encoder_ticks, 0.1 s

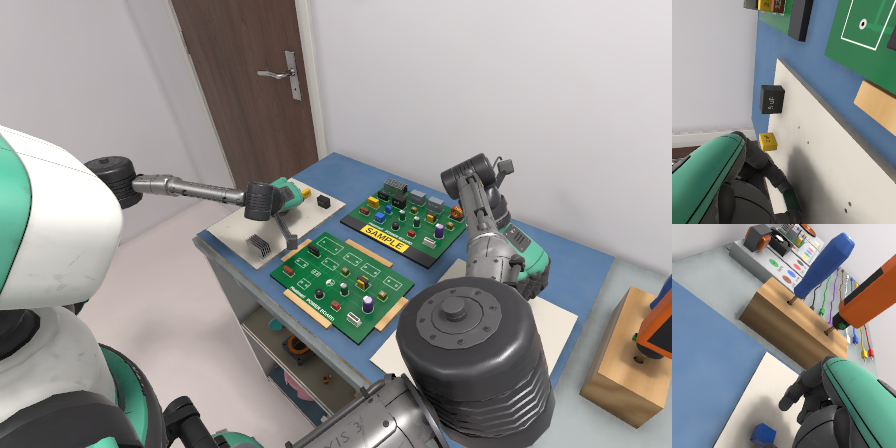R joints 121 23 -116 60 80 -100 122, 670 -268 60, 0 0 -100, 0 -100 0, 21, tips 15 21 124, 15 71 125, 7 44 74, -10 40 66, -21 39 59. L joints 96 51 -88 115 27 -100 43, 573 269 35, 3 70 -72, -100 4 0, 5, tips 14 -32 124, 16 -60 125, 7 -44 68, -10 -41 60, -22 -40 54. Torso joints 126. Base. Camera 221 -344 551, 50 58 -64, 69 -71 -10
3421,2311,733,2731,2959,908,3438,21,15,21,124,15,71,125,7,44,74,-10,40,66,-21,39,59,3136,2632,1044,3359,2353,912,2535,5,14,-32,124,16,-60,125,7,-44,68,-10,-41,60,-22,-40,54,126,0,0,2048

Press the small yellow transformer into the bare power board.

3421,2310,733,2730,2959,908,3438,21,15,22,124,15,71,125,7,44,74,-10,40,65,-21,39,59,3135,2634,1044,3359,2355,914,2534,2,15,-34,124,16,-59,125,7,-43,70,-10,-41,62,-21,-40,56,126,0,0,2048
